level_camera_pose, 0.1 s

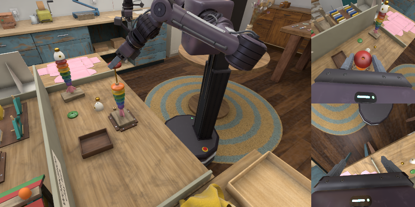R -173 318 1225, -1 100 0, 12 1 -99, 110. L -167 303 663, -69 71 16, 23 0 97, 55. Camera 626, 0 61 79, 100 0 0
R457579556499600500512501401110 L458576416431571516523500597055

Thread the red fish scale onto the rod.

L458576416431571516523500597047
